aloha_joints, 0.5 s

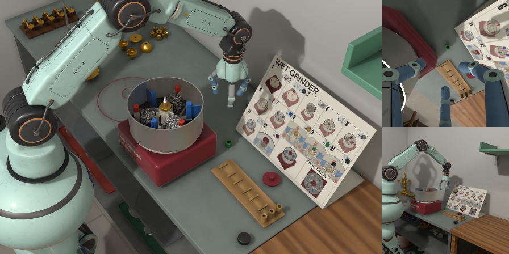R joints 12 38 81 1 56 55, 563 -119 234, -1 0 -100, 38 -93 -1, 62, tips 0 -47 147, 30 18 147, -30 17 147. Torso joints 312. Base. Camera -258 -1009 1365, 41 55 -73, 80 -60 0
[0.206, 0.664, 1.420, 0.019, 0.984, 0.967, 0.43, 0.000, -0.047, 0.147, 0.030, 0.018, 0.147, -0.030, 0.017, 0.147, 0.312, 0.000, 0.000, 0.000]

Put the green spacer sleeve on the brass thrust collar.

[0.212, 0.852, 1.424, 0.023, 0.780, 1.008, 0.22, 0.000, -0.027, 0.147, 0.019, 0.011, 0.146, -0.019, 0.011, 0.146, 0.312, 0.000, 0.000, 0.000]
